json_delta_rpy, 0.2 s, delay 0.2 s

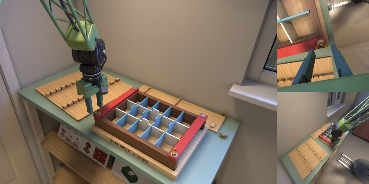R 777 212 111, -1 -1 -100, -99 16 1, 42. Base. Camera 257 -230 632, 75 37 -55, 46 -89 3

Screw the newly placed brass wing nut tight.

{"arm": {"position": {"x": -7.6, "y": -28.3, "z": 0.6}, "grip": 0.32}}
